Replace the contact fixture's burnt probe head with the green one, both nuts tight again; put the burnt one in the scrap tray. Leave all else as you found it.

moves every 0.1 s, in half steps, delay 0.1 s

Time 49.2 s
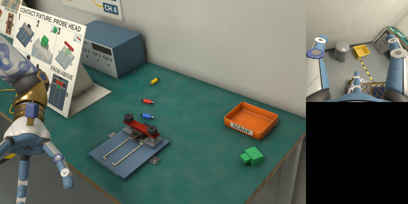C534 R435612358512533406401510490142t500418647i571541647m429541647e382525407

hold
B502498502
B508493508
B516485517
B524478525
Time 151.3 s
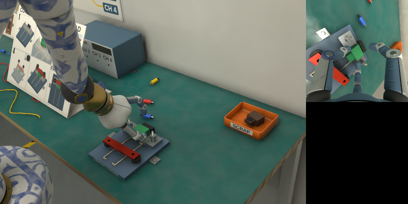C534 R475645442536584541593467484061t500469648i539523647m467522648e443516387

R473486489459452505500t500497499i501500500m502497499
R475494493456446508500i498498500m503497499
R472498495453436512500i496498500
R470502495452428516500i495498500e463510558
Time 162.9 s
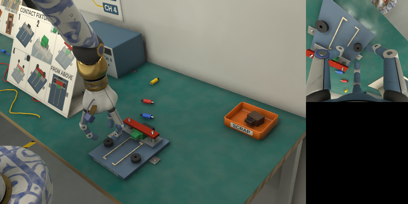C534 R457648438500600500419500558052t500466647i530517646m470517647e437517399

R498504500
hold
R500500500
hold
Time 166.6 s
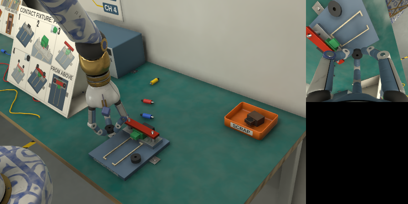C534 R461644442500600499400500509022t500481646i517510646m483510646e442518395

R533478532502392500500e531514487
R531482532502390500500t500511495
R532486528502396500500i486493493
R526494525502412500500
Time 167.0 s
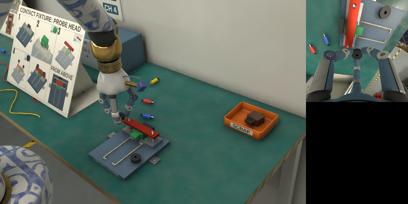C534 R468640448500600499424500435022t500481646i517510646m484510646e449521393

R521500520502428500500
R514506513500452500500
R507508505500476498500
R503506505500490498500
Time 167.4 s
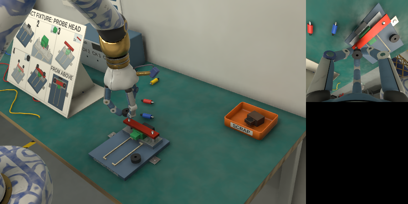C534 R472640451500600499454500411022t500481646i517510646m484510646e454526392

R500502502502496500500e509508496
R500500500502498500500e512508490
Re510506492
R500500500500500500500
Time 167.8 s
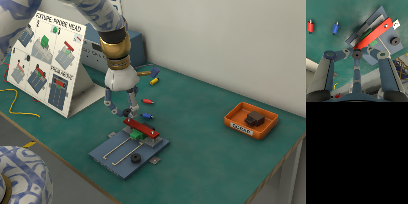C534 R472641452500600500456500410022t500481646i517510646m484510646e456527391

hold
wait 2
R500502500
R500504500
R500510500
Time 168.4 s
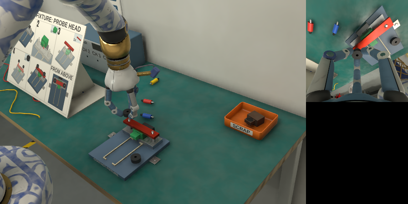C534 R472641452500600500456500410022t500481646i517510646m484510646e456527391

R500514502
R500514502
R500510500
R500506498
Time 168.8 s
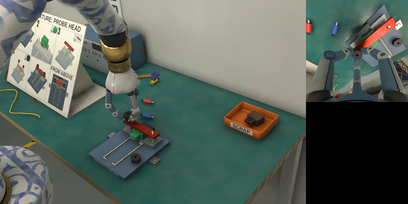C534 R472644452500600500456500410022t500481646i517510646m484510646e457529392

R500504500
hold
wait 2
R500504500500522500500
R500506500500548500500
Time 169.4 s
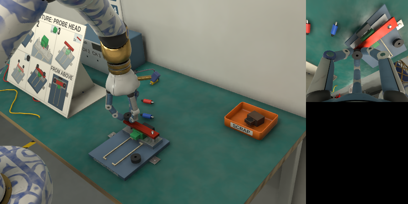C534 R472644452500600500451500413022t500482646i517510646m484510646e457528393

R500504500498578500500
R500502500498600502500
R500502500500612500500
R500502500500616500500
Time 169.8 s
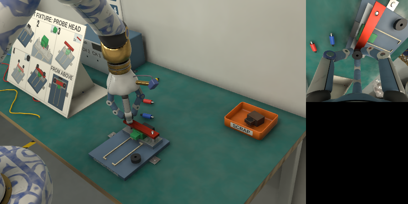C534 R472644452500600500412500453022t500482646i517509646m484511646e452526397

R500502500498616500500
R500502500498616500500
R500502500500614500500
R500502500500614500500
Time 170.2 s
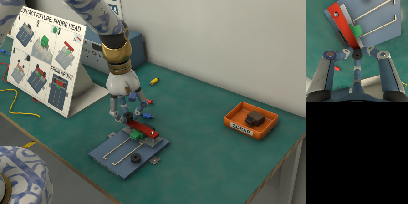C534 R472644452500600500407500535022t500482646i517509646m484511646e446524402

R500502500500616500500
R500500500500616500500t500510496i485494493m512490493
R500500500500614502500
R500502500500616502500
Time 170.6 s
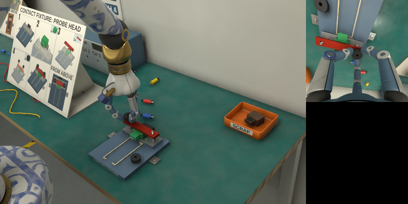C534 R472644452500600500464500593022t500482646i517509646m484510646e441522406

R500500500498614500500
R500500500498612500500
R500500500500614500500
R500500500500616500500
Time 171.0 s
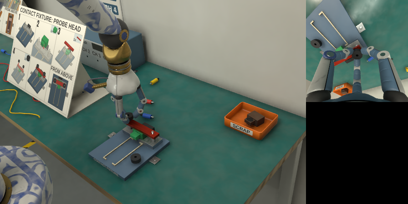C534 R472644452500600500546500589022t500481646i517509646m484510646e435522411

R500500500498614500500
R500500500498612500500
R502500500500612498500
R500500500500614498500
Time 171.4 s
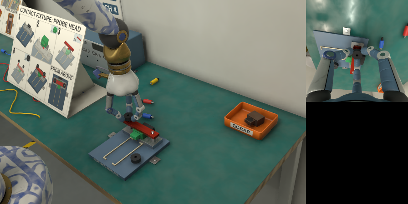C534 R471644452500600500597500524022t500481646i517509646m484510646e429523416

R500500500500612500500
R502500500500612500500
R500500500498614500500
R500500500498614498500t500511495i486495494
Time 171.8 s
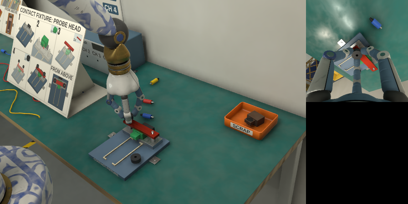C534 R471644452500600500582500443022t500481646i516509646m483509646e423524421

R500500500500612498500
R500500500500612500500
R502500500500614500500
R500500500498612500500
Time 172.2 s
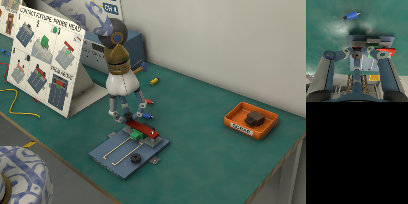C534 R471644452500600500512500401022t500481646i516510646m483509646e417527426

R500500498498614500500
R500500498498612500500
R500500500500612498500
R500500500500606498500
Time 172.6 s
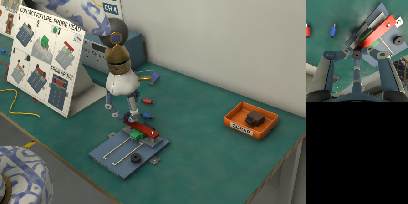C534 R471644452500600500434500425022t500481646i516510646m483509646e411531431

R500500500500568500500
hold
hold
hold
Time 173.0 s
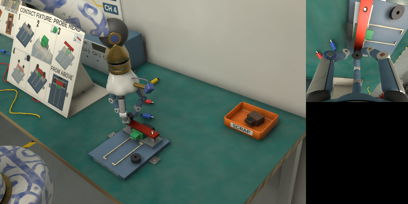C534 R471644452500600500410500457022t500481646i516510646m483510646e409533433

Rt500505498i493497497m507496497
R500498500500494500500t500501500i499500500m501500500
R500498500500474500500t500499500i501500500m499500500
R500498498500452500500t500498500i501501500m499501500
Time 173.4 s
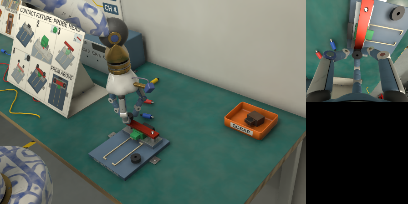C534 R471644452500600500414500449025t500480646i517511647m482510647e409533433

R500500498500424500500t500498499i502501499m499501499
R498500500500400500500t500498499m499502499
R500498500500390502500t500495500i505502500m495503500
R500498500500386500500t500495501m496502501
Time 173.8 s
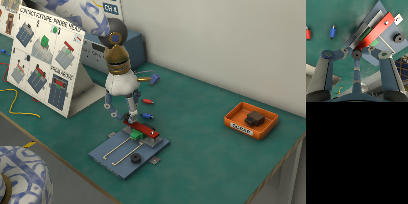C534 R471644452500600499464500407030t500477646i520512646m480512646e414529428

R500500500500386500500t500496501i504502501m497502501
R500500500500388500500
R500498500502388502500t500499500e526488478
R500498498502386502500i501500500
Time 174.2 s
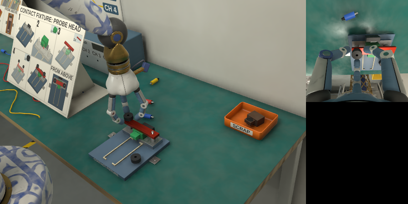C534 R471644452500600500547500412038t500473647i523514647m477514647e420525423

R500500500500388500500m499500500
R500500500500388500500
R500500500500388500500
R500500500502386502500
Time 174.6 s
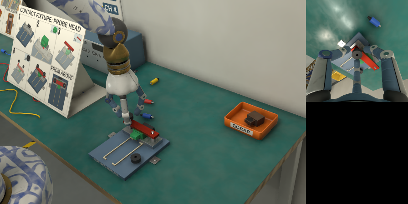C534 R471644452501600500597499476039t500473646i524514647m476514647e425523418

R500500500502388502500
R502498500500388500500
R500498500500386500500
R500500500500388500500
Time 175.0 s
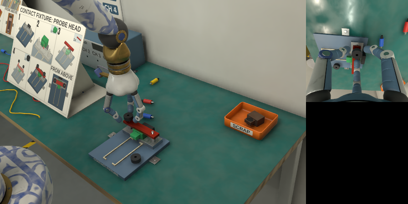C534 R471644452500600500583500557039t500473646i524514647m476514647e432522413

R500500498500388500500
R500500500500388502500
R500500500500388502500
R500500500502386500500
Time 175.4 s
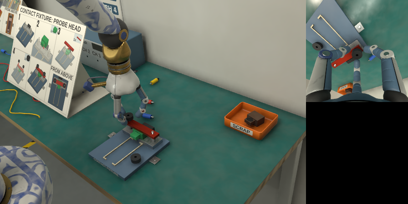C534 R472644452500600500514500599039t500473646i524514647m476514647e438522408

R500500500502386500500
R500500500500388500500
R500500500500388500500
R500498500500388500500
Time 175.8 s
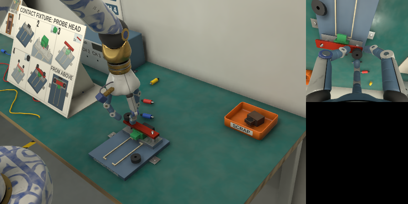C534 R472644452500600500435500576039t500473646i524514647m476514647e443523404

R500498498500386500500
R500500500500386500500
R500500500502386502500
R500500500502388502500
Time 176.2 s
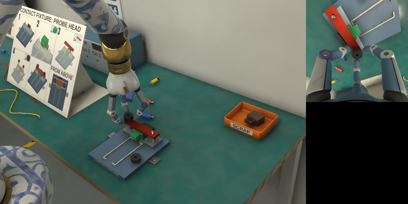C534 R472644452500600500400500492039t500473646i524514647m476514647e450525399

R500500500502388500500
R498500500500388500500
R500500500500388500500
R500500500502394500500
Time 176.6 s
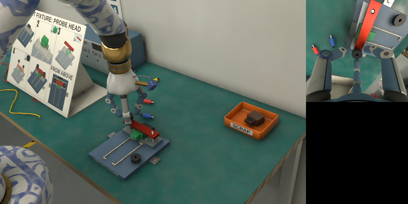C534 R472644452500600499431499427039t500473646i524514647m476514647e456528394

R500500500502432500500
R500500498
hold
hold
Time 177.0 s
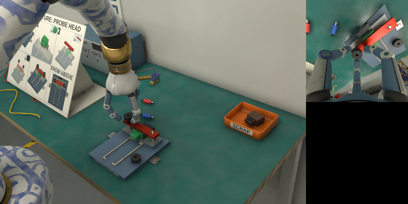C534 R472644452500600500456500410039t500473646i524514647m476514647e458529392

Rt500505500i496498500m505498500
R500502500
R500504498500502500500t500505500i496498500m505497500
R500502498500504500500t500505500i496497500m505497500
R498500500500508500500t500505500i496497500m505497500
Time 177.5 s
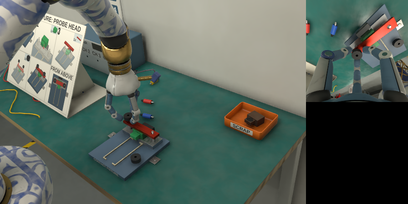C534 R472645452500600500455500411028t500479647i520511647m481511647e458529392

R500500500500514500500t500499500i496497500m501500500
R500500500500532500500t500499500i495498500
R500500500500552500500t500505498i496498498m505496497
R500500500500578500500t500511496i490495495m512492494
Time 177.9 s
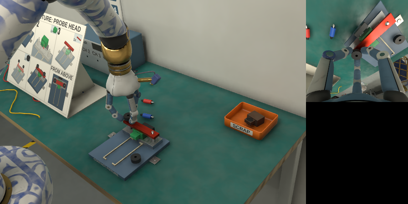C534 R472645452500600500440500420025t500478647i517509647m482511647e456528393

R500500500498600500500t500514494i485492491m518489491
R500498500498610500500m516490492
R500498500498612500500t500513494i484492491m517489491
R500498500498612500500m516488491
